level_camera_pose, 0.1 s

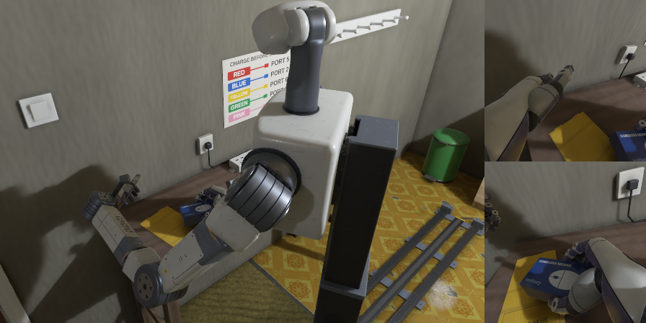R -145 838 991, -74 63 -23, -38 -12 92, 63, tips 15 8 124, 21 87 125, 4 85 125, -13 84 122, -28 83 109. L -337 770 958, 57 70 43, 52 10 -85, 0, tips 65 -96 80, 23 -80 105, 5 -84 111, -13 -78 106, -31 -68 91. Base. Camera 905, 0 54 84, 100 0 0
R464709498426563477462488592063t500500500i500500500m500500500r500500500l500500500 L416692490557570543552510415000t500500500i500500500m500500500r500500500l500500500 B500500500

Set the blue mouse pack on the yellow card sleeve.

R462709492431563465446488583049t501514499i500491500m500496500r500499500 Lt501501500r500500499
